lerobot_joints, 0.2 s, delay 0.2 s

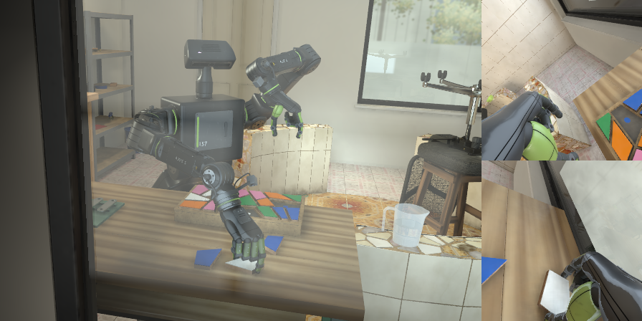R joints 97 31 -112 51 97 -44 14, 707 -274 17, 0 0 -100, 99 12 0, 40, tips 15 9 125, 15 84 126, 7 44 74, -10 40 66, -21 39 59. L joints 141 18 -107 105 104 -100 117, 416 79 244, 1 1 -100, -74 -67 -1, 40, tips 15 -9 124, 15 -84 125, 6 -43 74, -10 -40 66, -21 -40 59. Torso joints 322. Base. Camera 1501 -879 559, -78 56 -28, 57 82 5
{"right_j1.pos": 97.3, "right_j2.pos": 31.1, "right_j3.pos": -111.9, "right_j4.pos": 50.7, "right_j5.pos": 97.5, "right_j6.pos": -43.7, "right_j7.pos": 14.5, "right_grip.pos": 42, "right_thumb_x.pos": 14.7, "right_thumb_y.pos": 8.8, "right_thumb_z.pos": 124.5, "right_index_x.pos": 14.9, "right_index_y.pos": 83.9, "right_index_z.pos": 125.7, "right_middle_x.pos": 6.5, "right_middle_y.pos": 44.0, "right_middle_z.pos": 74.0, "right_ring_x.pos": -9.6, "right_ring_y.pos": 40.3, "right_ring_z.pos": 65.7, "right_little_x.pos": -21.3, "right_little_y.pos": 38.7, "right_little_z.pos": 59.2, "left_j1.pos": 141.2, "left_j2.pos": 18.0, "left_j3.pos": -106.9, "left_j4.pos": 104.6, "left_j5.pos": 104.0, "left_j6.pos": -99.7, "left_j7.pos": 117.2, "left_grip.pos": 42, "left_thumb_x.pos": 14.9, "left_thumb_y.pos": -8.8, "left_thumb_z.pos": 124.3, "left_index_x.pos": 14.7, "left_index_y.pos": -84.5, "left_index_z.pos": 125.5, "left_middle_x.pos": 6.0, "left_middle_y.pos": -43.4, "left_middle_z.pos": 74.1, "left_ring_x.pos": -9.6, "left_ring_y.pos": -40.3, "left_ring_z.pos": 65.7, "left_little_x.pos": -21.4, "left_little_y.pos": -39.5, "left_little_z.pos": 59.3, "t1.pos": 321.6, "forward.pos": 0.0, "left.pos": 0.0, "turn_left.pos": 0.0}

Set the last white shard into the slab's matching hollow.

{"right_j1.pos": 98.1, "right_j2.pos": 35.8, "right_j3.pos": -104.0, "right_j4.pos": 56.5, "right_j5.pos": 104.3, "right_j6.pos": -49.1, "right_j7.pos": -5.9, "right_grip.pos": 24, "right_thumb_x.pos": 15.1, "right_thumb_y.pos": 21.7, "right_thumb_z.pos": 123.6, "right_index_x.pos": 15.3, "right_index_y.pos": 70.8, "right_index_z.pos": 124.8, "right_middle_x.pos": 6.5, "right_middle_y.pos": 44.0, "right_middle_z.pos": 68.8, "right_ring_x.pos": -9.6, "right_ring_y.pos": 40.3, "right_ring_z.pos": 60.6, "right_little_x.pos": -20.4, "right_little_y.pos": 40.0, "right_little_z.pos": 55.2, "left_j1.pos": 141.2, "left_j2.pos": 18.0, "left_j3.pos": -106.9, "left_j4.pos": 104.7, "left_j5.pos": 104.0, "left_j6.pos": -99.8, "left_j7.pos": 117.3, "left_grip.pos": 42, "left_thumb_x.pos": 14.9, "left_thumb_y.pos": -8.3, "left_thumb_z.pos": 124.3, "left_index_x.pos": 14.7, "left_index_y.pos": -84.7, "left_index_z.pos": 125.5, "left_middle_x.pos": 6.0, "left_middle_y.pos": -43.4, "left_middle_z.pos": 74.2, "left_ring_x.pos": -9.7, "left_ring_y.pos": -40.9, "left_ring_z.pos": 64.9, "left_little_x.pos": -21.3, "left_little_y.pos": -39.4, "left_little_z.pos": 58.9, "t1.pos": 321.6, "forward.pos": -0.1, "left.pos": 0.0, "turn_left.pos": 0.0}
